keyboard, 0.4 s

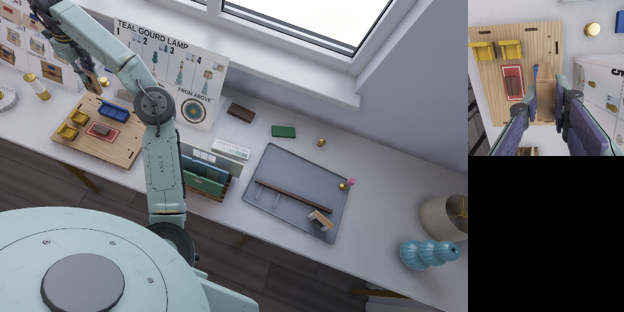R -392 704 601, 0 100 -2, 40 2 92, 18. Base. Camera 911, 11 90 43, 99 -12 0

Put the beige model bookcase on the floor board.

> a35 f62 w20 q2 x10
